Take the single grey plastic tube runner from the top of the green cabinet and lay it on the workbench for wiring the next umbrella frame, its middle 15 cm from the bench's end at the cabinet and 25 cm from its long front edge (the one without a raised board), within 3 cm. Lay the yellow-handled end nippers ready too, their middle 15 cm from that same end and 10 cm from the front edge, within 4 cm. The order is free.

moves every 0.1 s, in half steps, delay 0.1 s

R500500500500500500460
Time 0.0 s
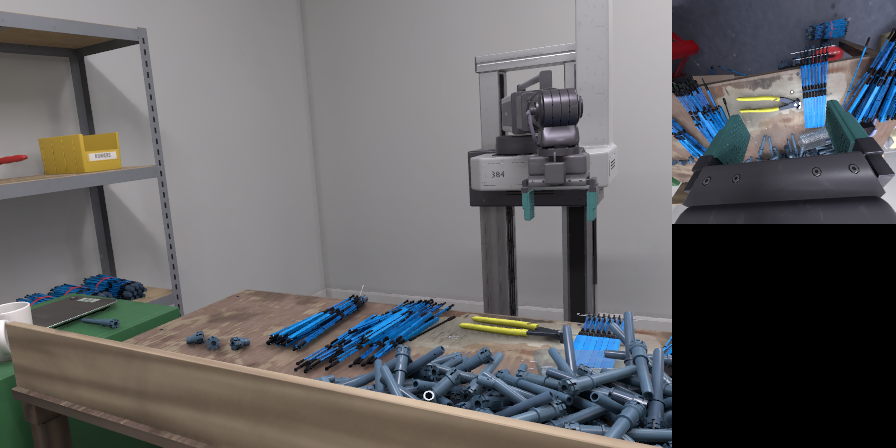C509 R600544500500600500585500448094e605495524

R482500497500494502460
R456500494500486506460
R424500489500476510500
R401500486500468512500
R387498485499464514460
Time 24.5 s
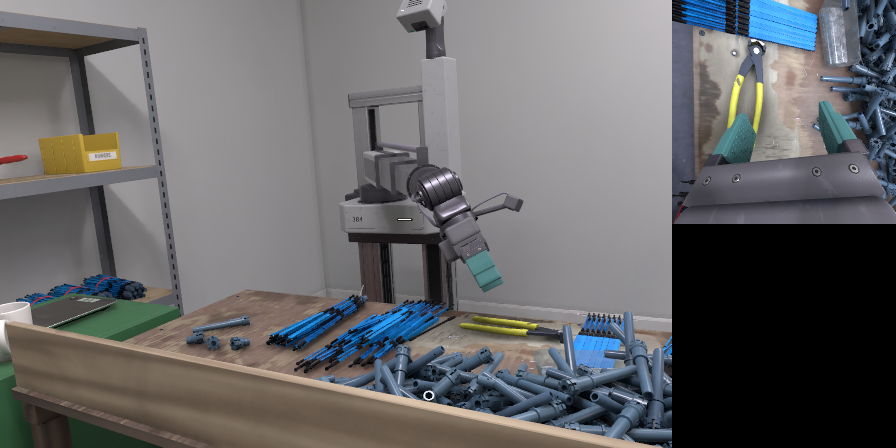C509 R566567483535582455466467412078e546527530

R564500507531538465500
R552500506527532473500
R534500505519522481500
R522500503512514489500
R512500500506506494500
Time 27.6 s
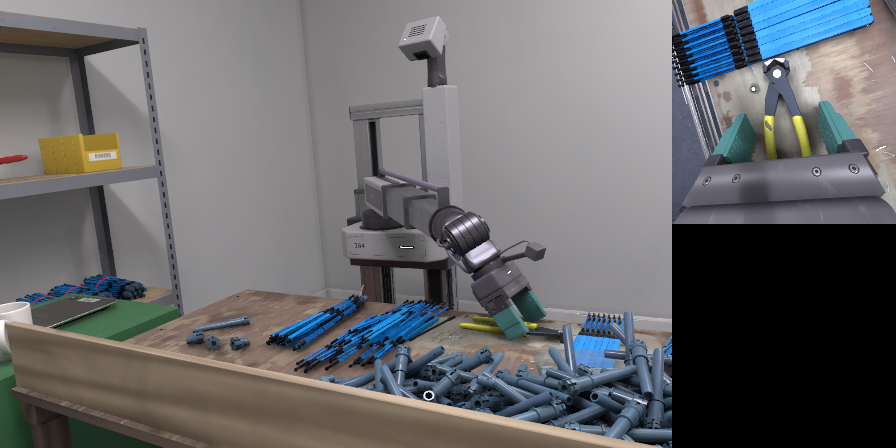C509 R579588484544582464437500422078e556548527

hold
R500500500500500500460
R500500500500500500460
R500500500500500500460
R500500500500500500490
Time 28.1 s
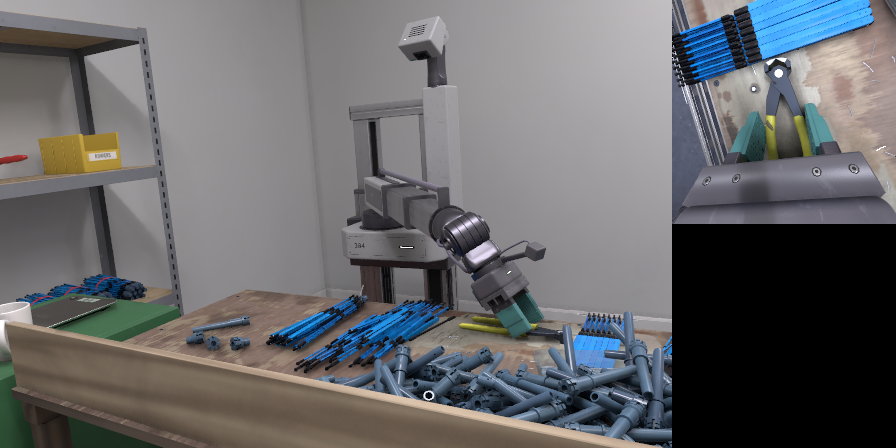C509 R579588485544582464437500422048e556548527

R500500500500500500490
R500500500500500500490
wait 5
R500496500
R500482500e500484500
R500464500e500466500
R498448500e498454502
R498440500e496450504
R500442500e498450504
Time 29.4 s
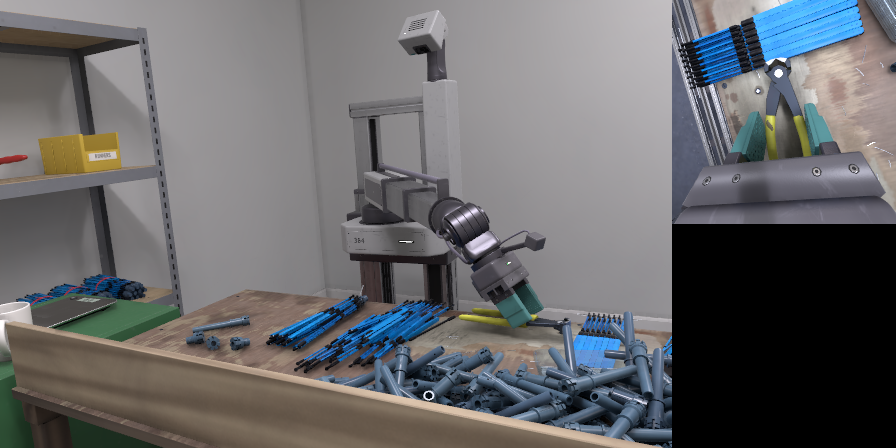C509 R579582484544582464437500422048e555542527

R500452502e502454500
R500472502
hold
R500500500
hold
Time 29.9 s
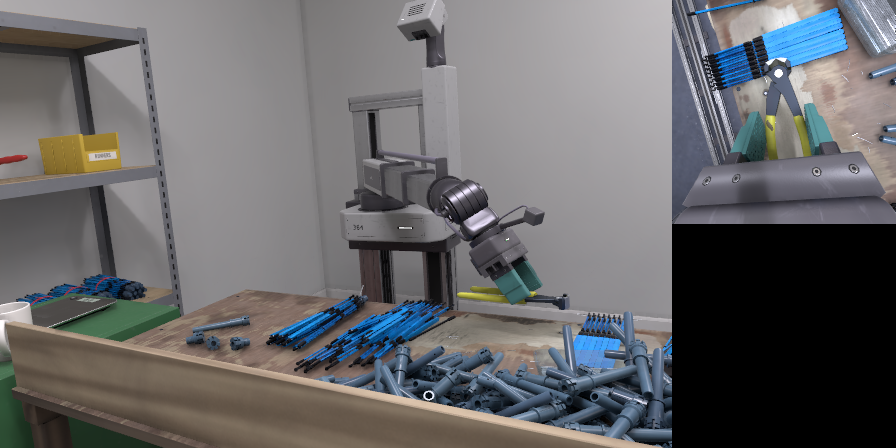C509 R579573485544582464437500422048e555533527

hold
R475498515500502500500
R449498530500504500500
R420498549500506500500
R406500556500508500500
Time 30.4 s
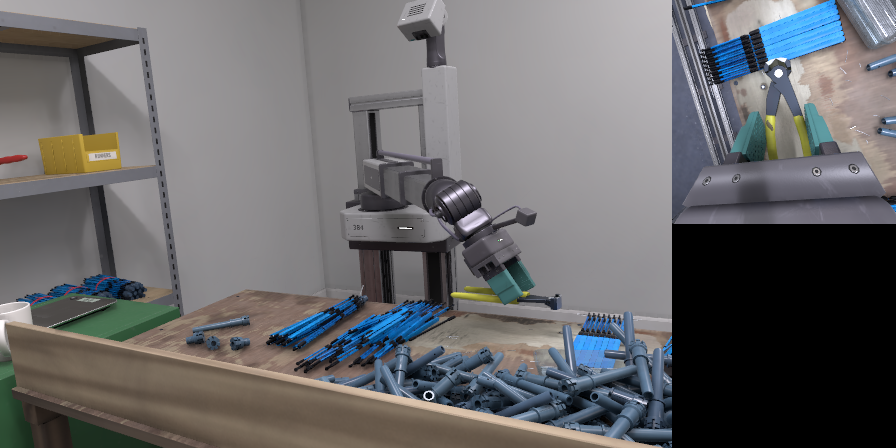C509 R575573487544582464436500423048e552533530

R395500562500508500500
R393500564500508500500
R393502564500510500500
R393502562500510500500
R393502560500510500500
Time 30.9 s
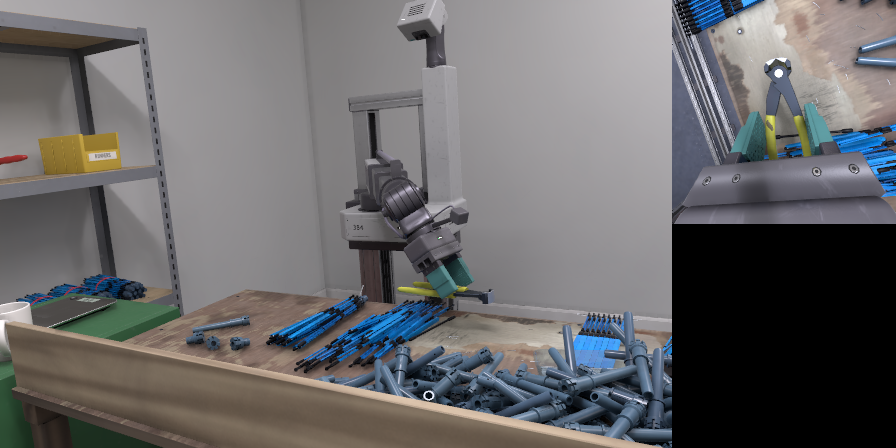C509 R550573502541582460431500428048e531533546

R393500560500512502500
R393500560500512502500
R393500560502512500500
R391500560502512500500
R392500558500514500500
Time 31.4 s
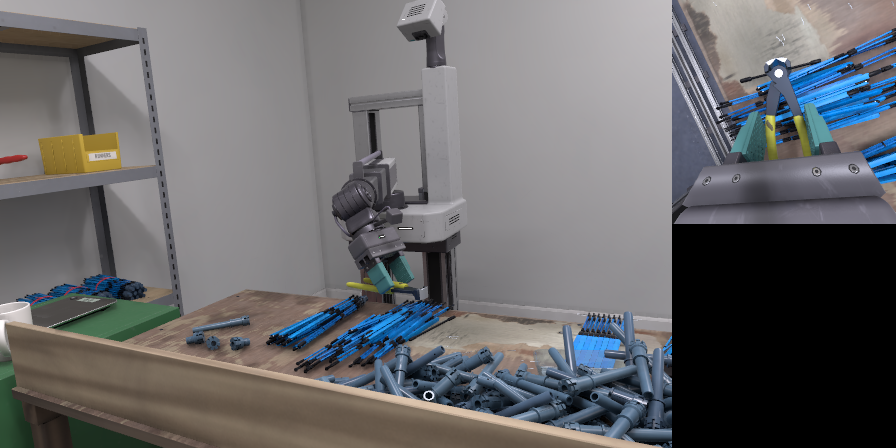C509 R524573517537582456424500435048e511533563

R391500560500514502500
R391500560502514502500
R392500558502514500500
R390500557500516500500
R389502559500516500500
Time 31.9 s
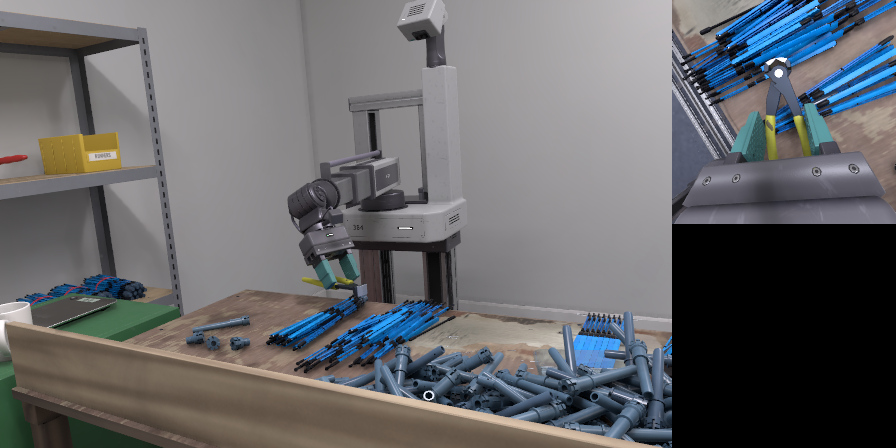C509 R498573531532582453417500444048e491533578

R389502559500516502500
R390500557500516502500
R394500556500514500500
R408500548502514500500
R426500539502510500500
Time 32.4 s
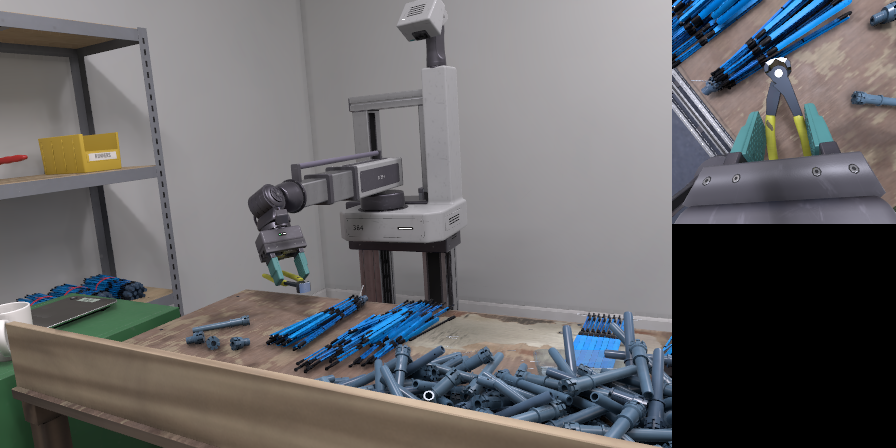C509 R471573546526582449411500455048e472533592

R453500524502508502500
R473500513500504500500
hold
hold
R500500500
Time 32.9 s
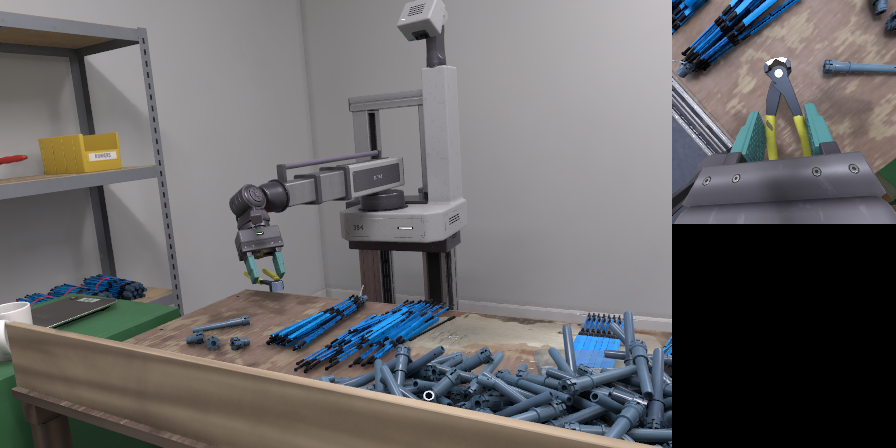C509 R460573552523582448408500460048e464533597

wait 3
R500502500
R500512500e500512502
R500526500e500528502
R500544500e502540500
R500556500e502548498
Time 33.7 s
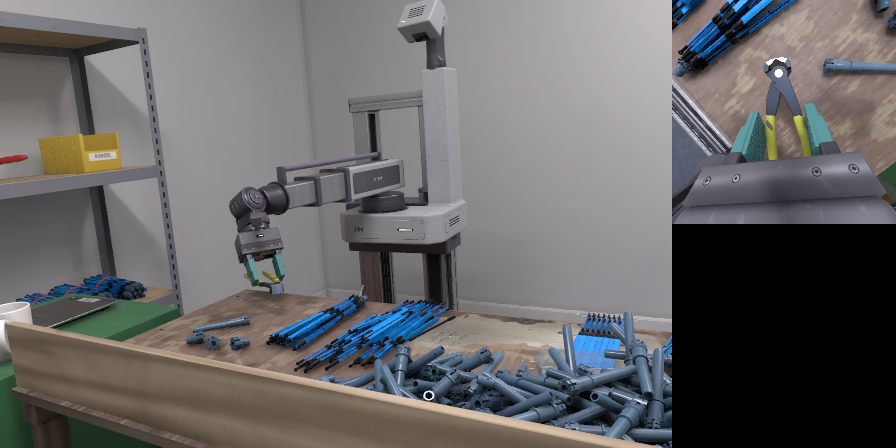C509 R460575551523582448408500460048e463535597

R500558502e502550498
R500552502e502550502
R500540502e500544504
R500520500
hold
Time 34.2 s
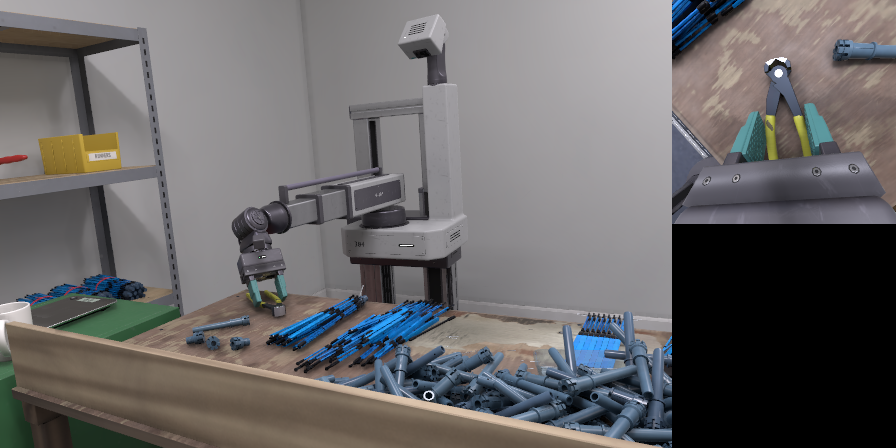C509 R460587552523582448408500460048e463547597

hold
hold
R500498500
hold
hold
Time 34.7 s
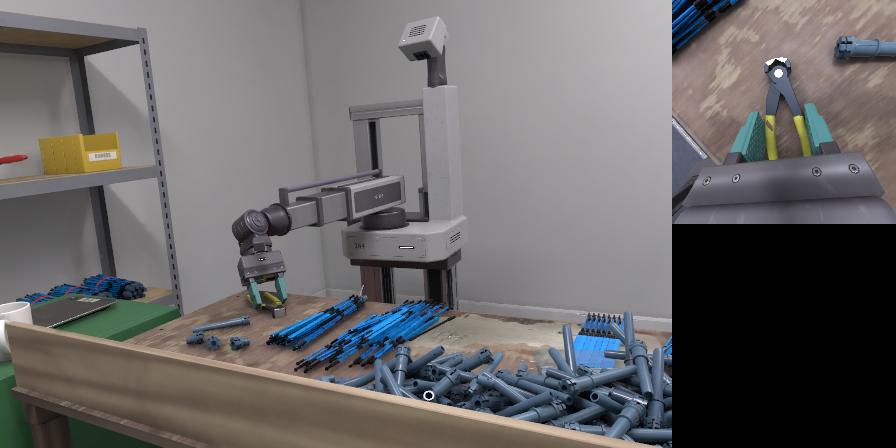C509 R460588552523582448408500460048e463548598

hold
hold
R500502500500500500517
hold
hold
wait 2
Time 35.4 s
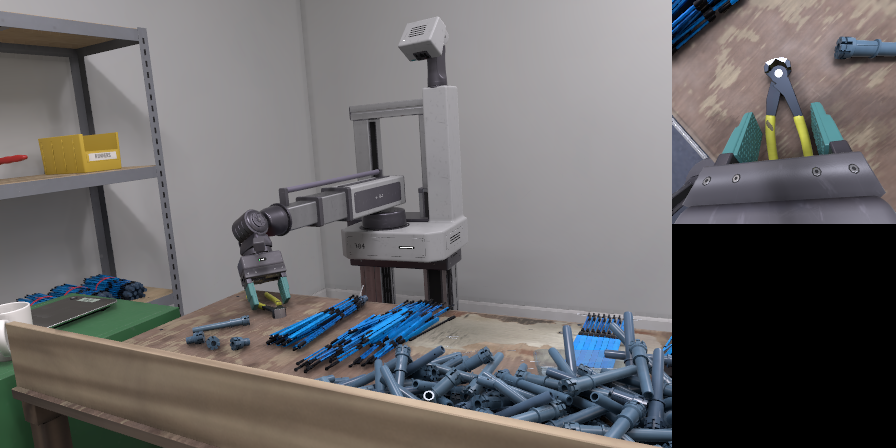C509 R460588552523582448408500460065e463548597

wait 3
R500496500
R500486500e500486500
R500470500e500470500
R500452500e498458502
R500440500e498452506
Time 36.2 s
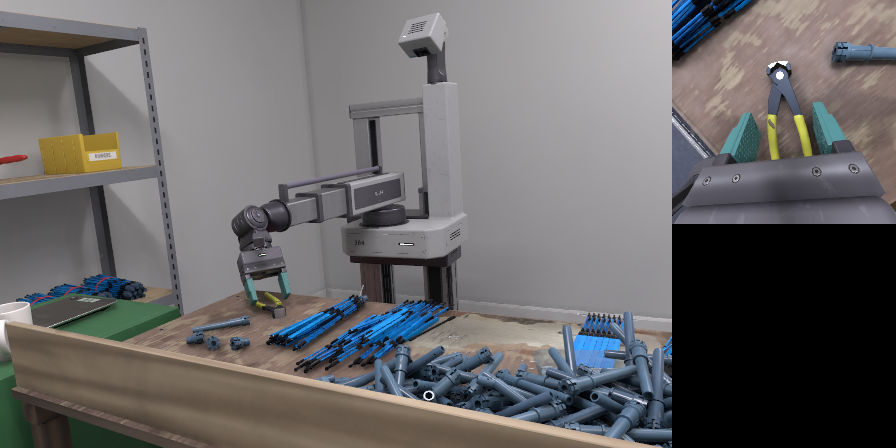C509 R460584552523582448408500460065e463545597

R500438500e498450506
R500440500e498452504
R500442500e500452502
R500442500e500450502
R500450500e500452498
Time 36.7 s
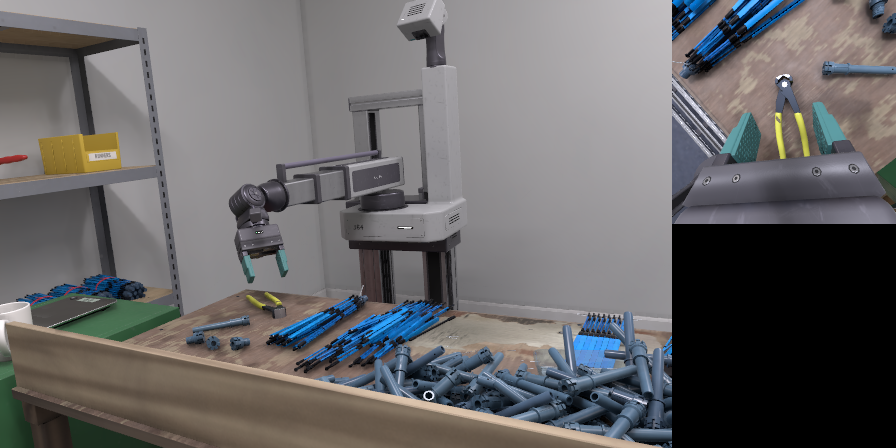C509 R460571552523581446408500460065e463533598

R500464500e502460496
hold
hold
hold
R513504525502500500529
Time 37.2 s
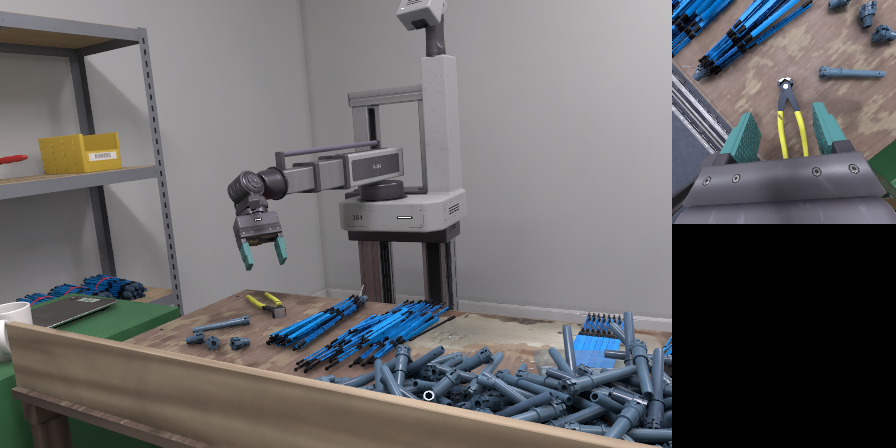C509 R460565552523582448408500460065e463525597

R528504553504500502500
R543506582506500502500
R550506594506500502500
R546506588506500502500
R539506572506500502500
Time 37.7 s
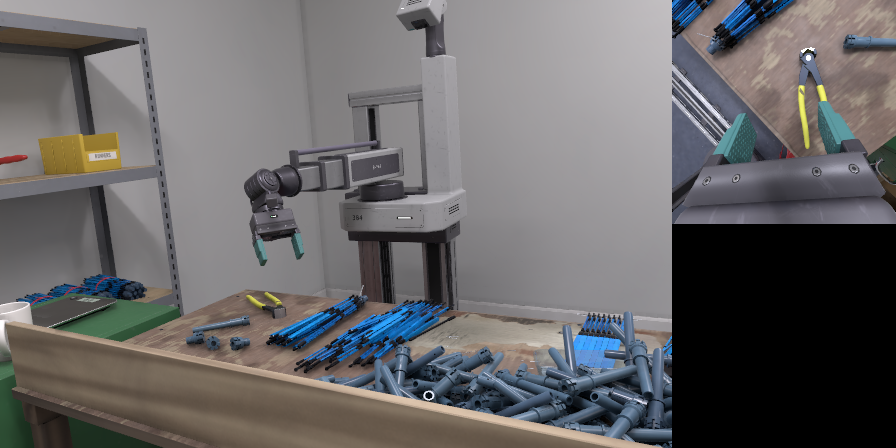C509 R468566568521584451408500460081e471525610

R524504545
R513502525
R504502510
hold
hold
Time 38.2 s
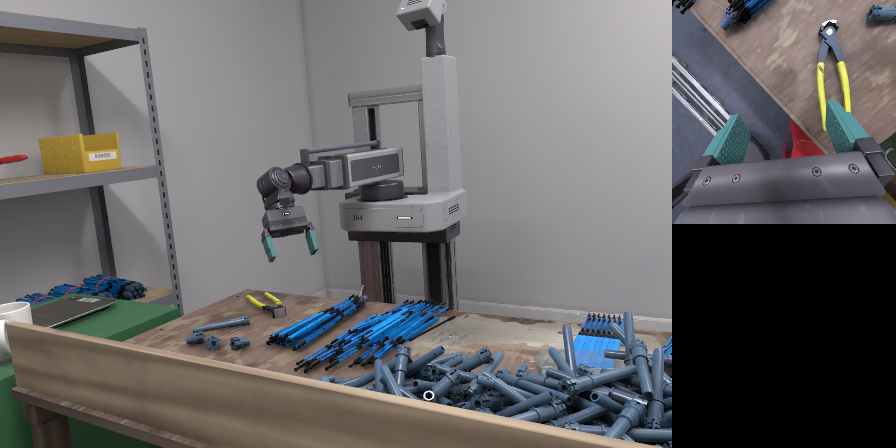C509 R473567576521586453408500460094e478525619

hold
hold
hold
hold
hold
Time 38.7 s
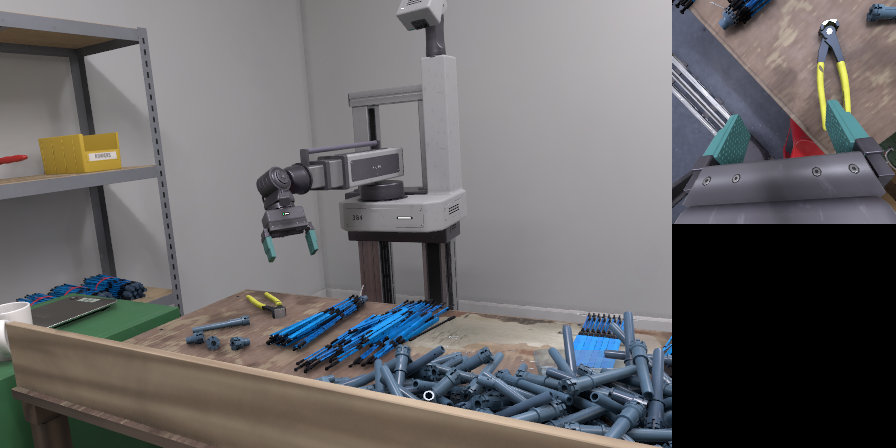C509 R473567576521586453408500460094e478525619

hold
hold
hold
hold
hold
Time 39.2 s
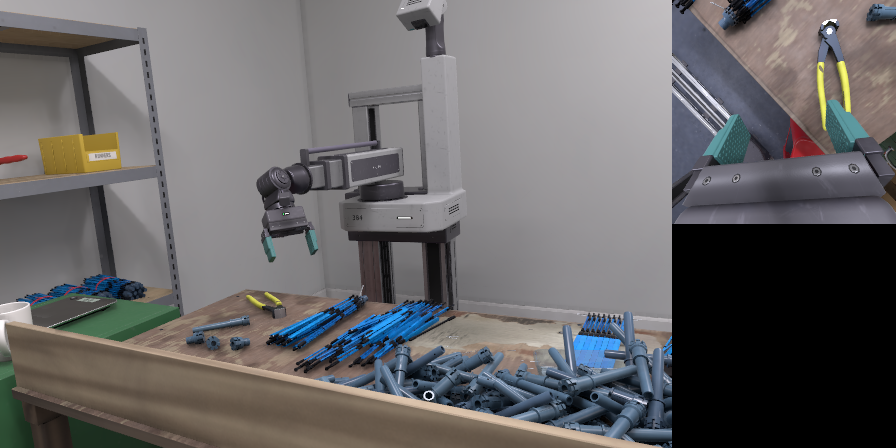C509 R473567576521586453408500460094e478525619

done
